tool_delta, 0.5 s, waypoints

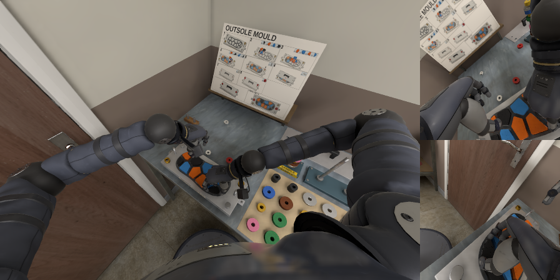R 15 582 198, -7 98 -19, -97 -2 25, 28, tips 15 16 124, 16 74 126, 6 45 64, -10 42 58, -22 41 52. L -42 456 313, 0 100 1, -62 1 -79, 33, tips 14 -13 124, 15 -80 126, 6 -43 74, -10 -40 66, -21 -39 59. Base. Head -14 52. Camera 630, 0 79 62, 100 0 0

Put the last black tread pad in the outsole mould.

R503500482500500500509t500493500i500508500m500500502r500500500l501499501 L500500500500500500501t500500500i500500500m500500500r500500500l500500500 B500500500 E500500
